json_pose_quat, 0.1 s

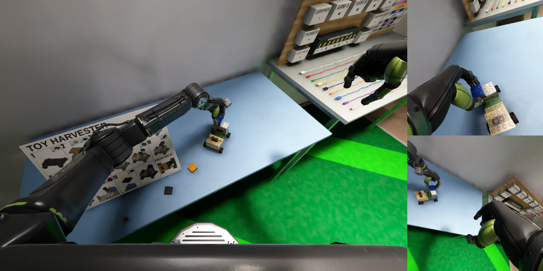R 401 -360 1173, -1 0 -100, 99 17 -1, 27, tips 15 17 124, 15 76 125, 6 43 74, -10 41 66, -21 39 60. L 581 -69 875, -10 -18 -98, -90 43 1, 27, tips 15 -24 124, 24 -65 125, 6 -66 125, -10 -43 56, -22 -41 51. Base. Head 0 54. Camera 96 -3 1418, 59 0 -81, 0 -100 0
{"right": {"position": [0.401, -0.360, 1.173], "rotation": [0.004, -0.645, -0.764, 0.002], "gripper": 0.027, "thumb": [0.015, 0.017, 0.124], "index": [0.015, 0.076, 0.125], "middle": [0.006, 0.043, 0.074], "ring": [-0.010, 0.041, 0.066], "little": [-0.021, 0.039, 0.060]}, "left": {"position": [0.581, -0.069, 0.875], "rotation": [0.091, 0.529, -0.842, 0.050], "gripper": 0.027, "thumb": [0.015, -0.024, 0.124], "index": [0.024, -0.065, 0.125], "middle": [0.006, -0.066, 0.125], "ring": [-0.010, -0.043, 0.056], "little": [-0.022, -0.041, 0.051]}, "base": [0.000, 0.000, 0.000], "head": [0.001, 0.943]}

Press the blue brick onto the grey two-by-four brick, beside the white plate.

{"right": {"middle": [0.006, 0.043, 0.073], "ring": [-0.010, 0.041, 0.065], "little": [-0.021, 0.039, 0.059]}, "left": {"position": [0.581, -0.069, 0.873], "rotation": [0.090, 0.528, -0.843, 0.049], "gripper": 0.012, "thumb": [0.016, -0.041, 0.120], "index": [0.022, -0.057, 0.123], "middle": [0.006, -0.059, 0.122], "ring": [-0.010, -0.042, 0.056]}}
